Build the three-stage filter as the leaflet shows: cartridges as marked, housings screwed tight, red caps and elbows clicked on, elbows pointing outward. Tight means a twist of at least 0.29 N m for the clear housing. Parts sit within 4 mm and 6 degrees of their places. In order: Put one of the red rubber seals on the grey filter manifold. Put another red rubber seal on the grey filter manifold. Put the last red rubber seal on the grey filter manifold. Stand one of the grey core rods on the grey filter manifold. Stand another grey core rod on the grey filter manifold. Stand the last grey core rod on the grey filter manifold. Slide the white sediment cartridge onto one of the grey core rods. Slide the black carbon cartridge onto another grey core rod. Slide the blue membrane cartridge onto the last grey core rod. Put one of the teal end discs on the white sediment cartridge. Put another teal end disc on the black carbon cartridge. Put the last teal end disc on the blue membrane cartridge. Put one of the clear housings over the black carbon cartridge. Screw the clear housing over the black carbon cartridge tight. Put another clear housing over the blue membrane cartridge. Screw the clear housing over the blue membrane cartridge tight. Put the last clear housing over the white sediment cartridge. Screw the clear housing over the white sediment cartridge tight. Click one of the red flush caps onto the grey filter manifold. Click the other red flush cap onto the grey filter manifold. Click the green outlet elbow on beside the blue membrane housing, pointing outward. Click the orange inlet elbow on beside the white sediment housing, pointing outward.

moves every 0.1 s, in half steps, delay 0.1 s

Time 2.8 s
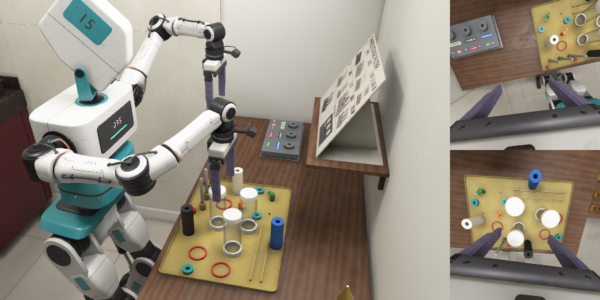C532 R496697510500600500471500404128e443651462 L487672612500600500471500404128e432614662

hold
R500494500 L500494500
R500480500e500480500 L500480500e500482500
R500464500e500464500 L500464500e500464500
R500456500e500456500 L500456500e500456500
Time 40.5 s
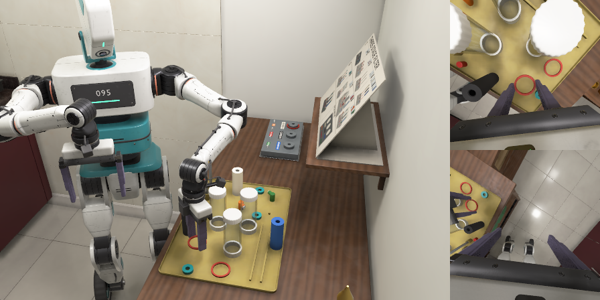C532 R407685483500600500402500481128e339639508 L475726486500600499554499416058e505652556

L510398516e509456509
L520404529
L535426554
L546452572
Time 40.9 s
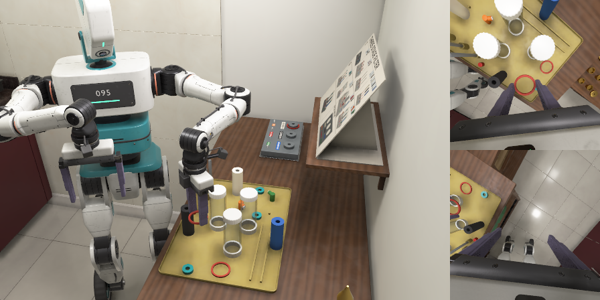C532 R407685483500600500402500481128e339639508 L479704491500600499554499416058e510644562

L554474583
L557488591
L556496592
L556500592
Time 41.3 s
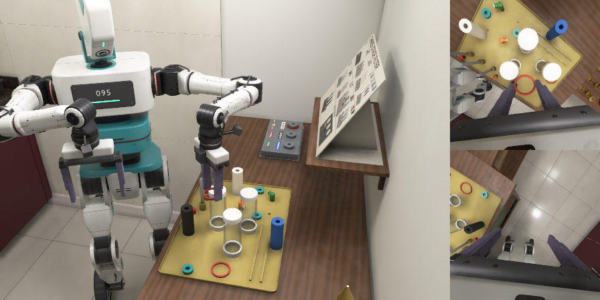C532 R407685483500600500402500481128e339639508 L489699507500600499554499416058e519643576

L556502592
L556504592
L555506594
L554506593
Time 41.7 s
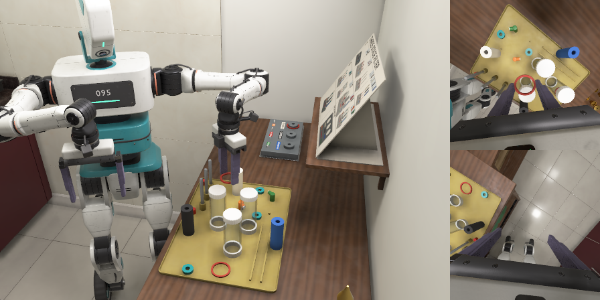C532 R407685483500600500402500481128e339639508 L502699528500600499554499416058e525645599

L554508593
L554510593
L552512593
Re500498500 L552514593e474512594
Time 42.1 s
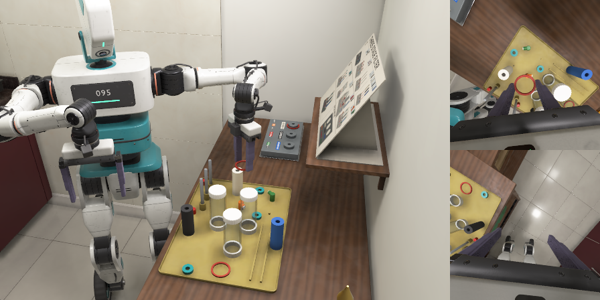C532 R407685483500600500402500481128e339639508 L514701548500600499554499416058e524647622

L552516593e467516590
L549516593
L548516595
L551516594
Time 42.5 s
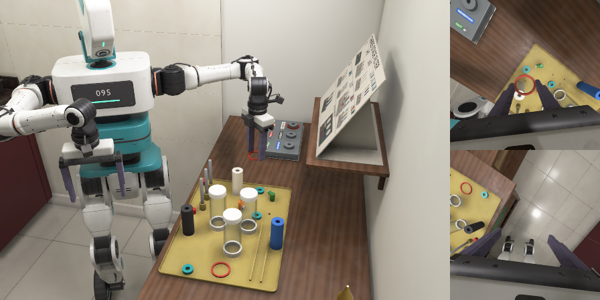C532 R407685483500600500402500481128e339639508 L525704569500600499554499416058e517649643

L549514593e455508563
L548514595e452514559
L548514595
L548516595
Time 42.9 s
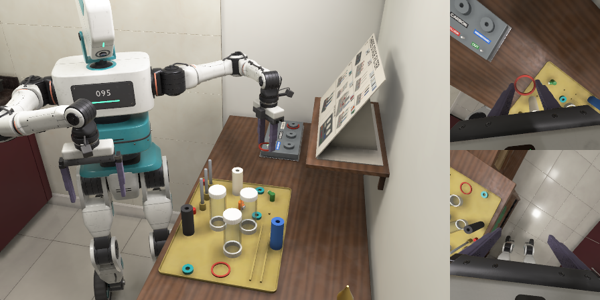C532 R407685483500600500402500481128e339639508 L538708593500600499554499416058e504651662

L546516596
L546516596e463506531
L546514596
L544516595
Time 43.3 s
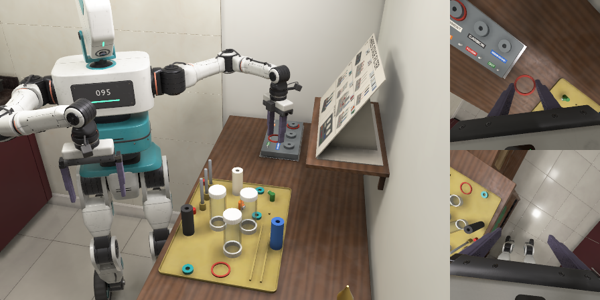C532 R407685483500600500402500481128e339639508 L548711614499600499554499416058e496652669

L543516597
L543514597
L543516597e490506507
L544522595e497512501
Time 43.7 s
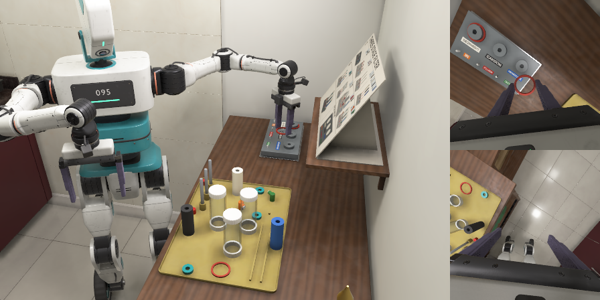C532 R407685483500600500402500481128e339639508 L557714633499600499554500416058e492651671

L541530592
L537536586
L530544569
L522550548
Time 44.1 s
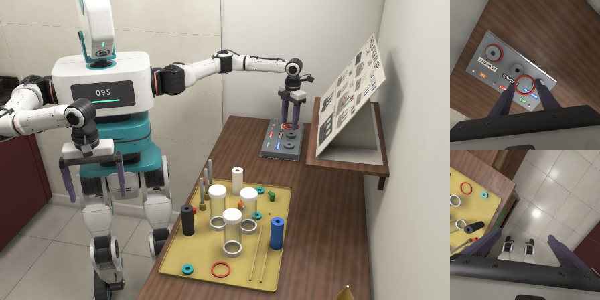C532 R407685483500600500402500481128e339639508 L566721654499600499554500416058e493654671

L513544524
L506532507
L502516501
hold
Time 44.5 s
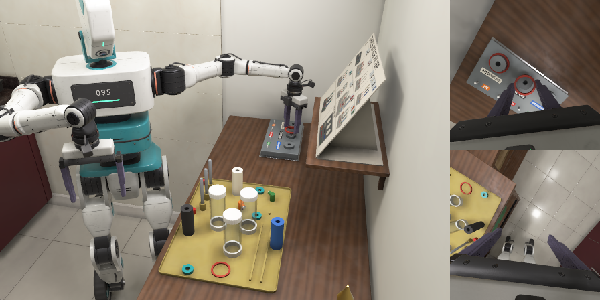C532 R407685483500600500402500481128e339639508 L569730661500600500554500416058e494657669

hold
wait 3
L500502500
L501506498
L501510498
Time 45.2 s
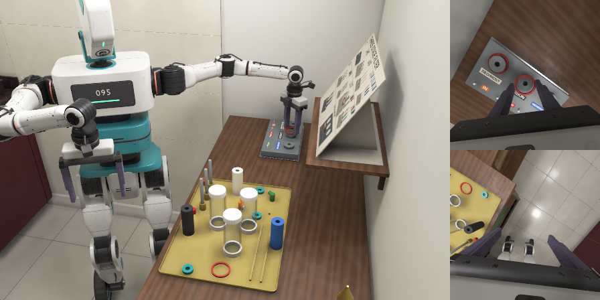C532 R407685483500600500402500481128e339639508 L569731661500600500554500416058e494657669

L498512499
L498512499
L500510500
L502510501
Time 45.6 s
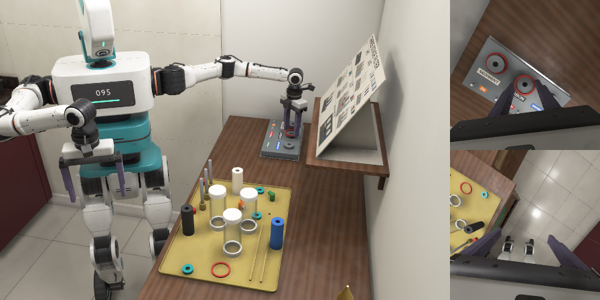C532 R407685483500600500402500481128e339639508 L569733660500600500554500416058e494658669

L500512500
L500512500
L500510500
L500506500
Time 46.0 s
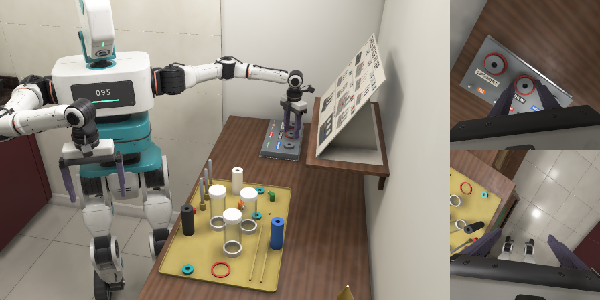C532 R407685483500600500402500481128e339639508 L569736661500600500554500416058e495660669

L500504500500500500514
L500502500500500500511
hold
hold
